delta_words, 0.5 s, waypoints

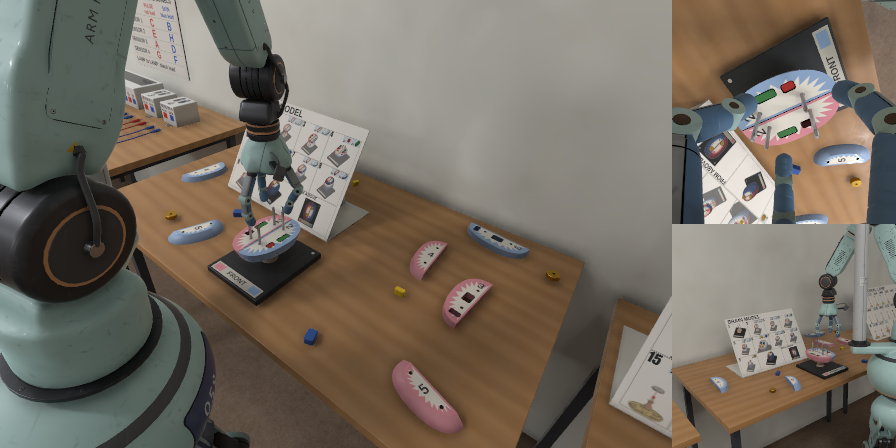R -117 410 629, 2 100 -2, -99 2 10, 77, tips 0 -34 147, 46 26 150, -45 26 151. Base. Camera 598, 2 58 81, 100 -4 0

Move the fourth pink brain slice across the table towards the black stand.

R right 67 down 4 away 13 tipaway 1 cw 35 open 34t500501500i522513496m478513496 B500500500
